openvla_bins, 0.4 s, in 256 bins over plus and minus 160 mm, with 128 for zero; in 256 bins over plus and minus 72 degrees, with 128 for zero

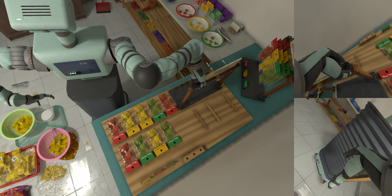R -736 22 1060, -4 42 91, 77 -56 29, 81, tips 13 -10 103, 18 89 104, 3 90 105. L 254 -70 769, -5 40 91, -73 -64 25, 22, tips 14 -22 104, 17 -57 105, 3 -54 105. Base. Camera 1749, 4 -41 -91

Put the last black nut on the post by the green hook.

128 128 128 128 128 128 255 128 128 128 128 128 128 128 128 128 130 130 128 124 161 203 22 128 127 128 128 129 128 128 128 128 128 128 128
